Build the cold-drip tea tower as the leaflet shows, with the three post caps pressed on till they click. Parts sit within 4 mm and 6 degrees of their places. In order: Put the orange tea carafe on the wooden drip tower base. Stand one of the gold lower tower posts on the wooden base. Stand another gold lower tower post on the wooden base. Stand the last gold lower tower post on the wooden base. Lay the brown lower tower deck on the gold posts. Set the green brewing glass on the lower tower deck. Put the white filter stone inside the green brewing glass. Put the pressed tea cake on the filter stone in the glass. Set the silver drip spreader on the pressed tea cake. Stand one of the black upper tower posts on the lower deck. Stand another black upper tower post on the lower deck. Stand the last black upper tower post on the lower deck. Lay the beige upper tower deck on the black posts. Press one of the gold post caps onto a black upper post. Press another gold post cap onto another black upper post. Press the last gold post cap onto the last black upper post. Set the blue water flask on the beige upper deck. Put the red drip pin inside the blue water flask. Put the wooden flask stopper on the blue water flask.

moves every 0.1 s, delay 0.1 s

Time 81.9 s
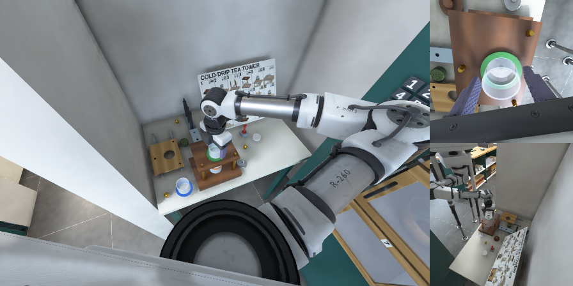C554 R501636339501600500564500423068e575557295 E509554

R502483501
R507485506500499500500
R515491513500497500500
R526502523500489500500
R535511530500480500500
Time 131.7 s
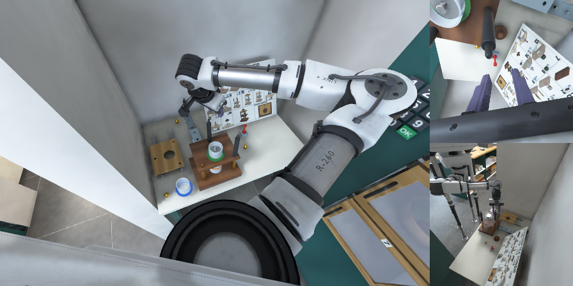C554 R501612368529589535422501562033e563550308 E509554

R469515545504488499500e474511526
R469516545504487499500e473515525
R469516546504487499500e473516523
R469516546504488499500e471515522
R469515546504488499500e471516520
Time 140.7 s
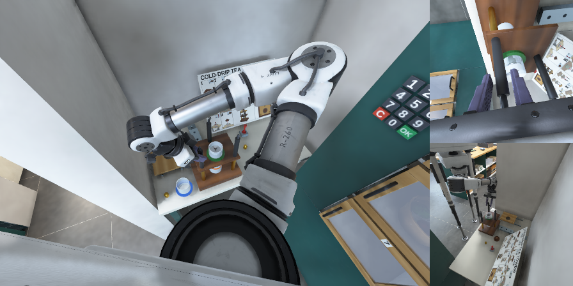C554 R488622326549583527451500587030e544546321 E509554

R500488500
R500483500e502488494
R501478500
R501474500
R501473500
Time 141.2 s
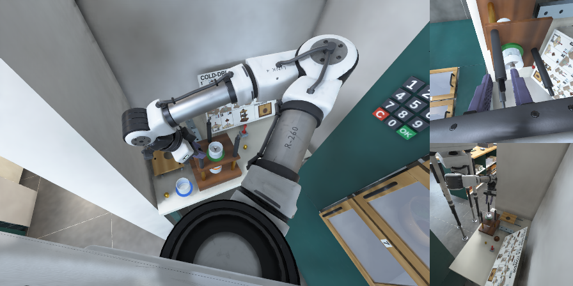C554 R488615325549583528451500587030e545542319 E509554

R500473501500500499540
R497475504500500499540
R492481509500500500540
R484495517499501502540
R476510523498502505529e485507513
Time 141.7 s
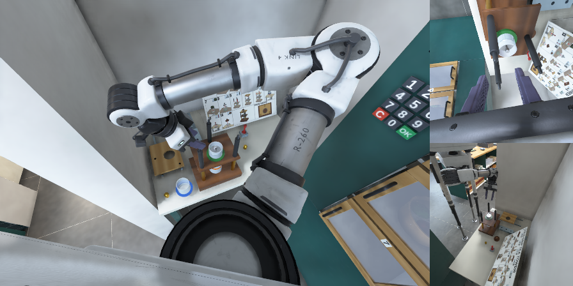C554 R487602327549583528451500587051e546537316 E509554

R471524527496502507500
R470531528495502509500
R470534528495503511500
R470535527495503511500
R469535527495503511500
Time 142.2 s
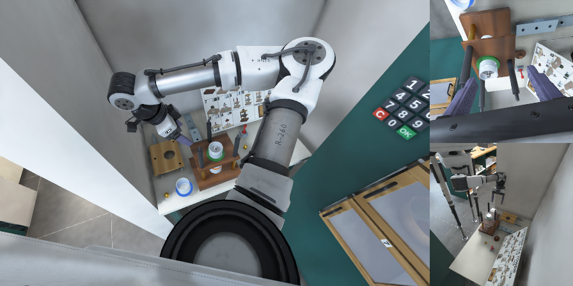C554 R473613341539590520455500589080e538547325 E509554

R468535528495503511500e488528513
R469534528495503511500
R469534528495503511500
R469535528496503512500
R469535528496503512500
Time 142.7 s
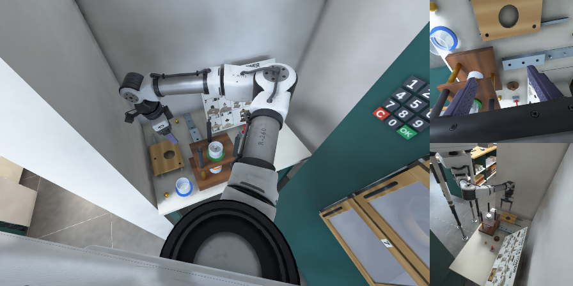C554 R457631356522597509460501592080e531563332 E509554

R471536526496503511500
R473538524496502511500e485529505
R477540520497502509500
R482539516499502506500
R490531509500501504500
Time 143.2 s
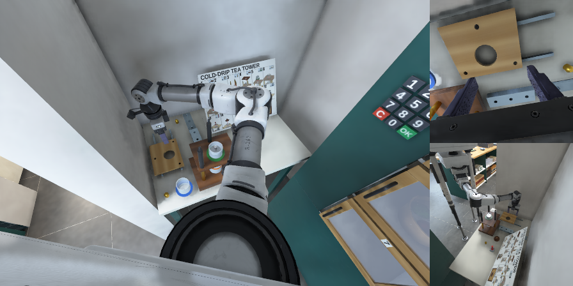C554 R443650370504600501464500593080e523579335 E509554

R496520504
R499509501
R499503500
hold
hold
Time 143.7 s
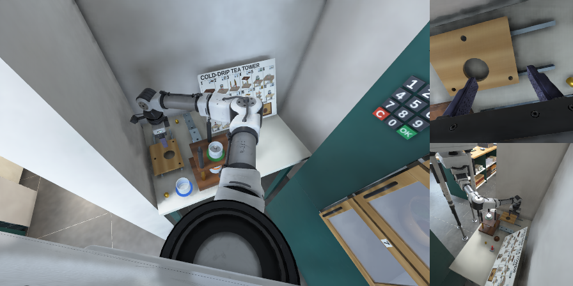C554 R440660372500600501465499594080e520586335 E509554

R500501500e497487502
R500501499e493471504
hold
R500500499e486455502
Re480446501
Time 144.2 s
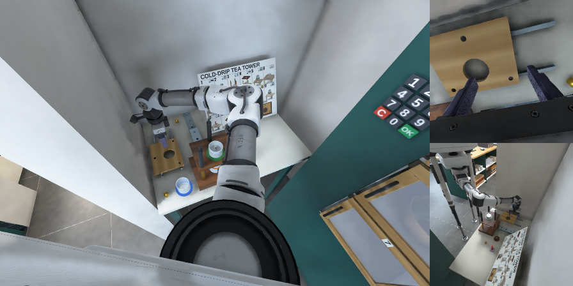C554 R440659372500600501465499594080e519578336 E509554

R500499501500500499500e476452499
Re477464497
R500500500e476464495
R500500499e476469494
Re474472493
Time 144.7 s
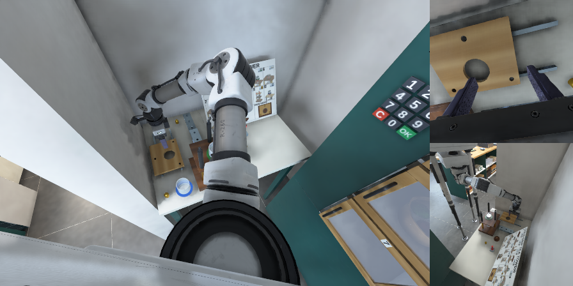C554 R440660372501600501465499594080e507555335 E509554

R500501499e472474492
Re477479492
hold
R501499500
hold
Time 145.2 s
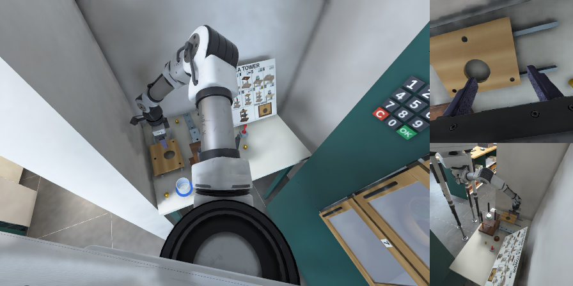C554 R440660372501600502465499594080e496544332 E509554

R500500500
hold
R500504500
R500509501
R500516502e503516506
R499523503e506524508
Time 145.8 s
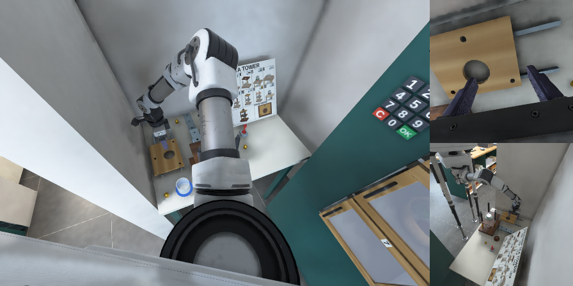C554 R440663373501600501465499594080e496545333 E509554

R500525502500500501500e506526508
R500523501e507526507
R500517501e507521505
R500511500e505514503
R500506500e503509502
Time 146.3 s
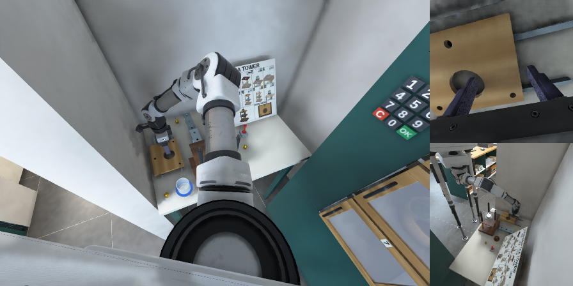C554 R440674373500600501465499593080e499558336 E509554

hold
hold
R500500500501500500460
R500500500500500500460
R500500500500500500460
